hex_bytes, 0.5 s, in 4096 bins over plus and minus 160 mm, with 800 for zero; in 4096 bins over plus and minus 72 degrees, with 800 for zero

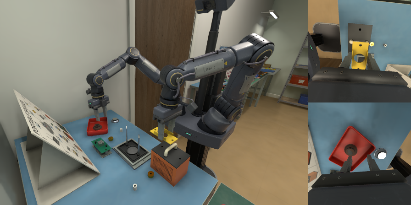R -287 436 748, 9 99 -5, 48 0 88, 46. L 63 328 460, 0 100 0, -71 0 -71, 46. Base. Camera 499, 2 40 92, 100 -6 0

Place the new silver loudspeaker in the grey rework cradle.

77CA018087C97FF5C39498008008008008008009EF800800800
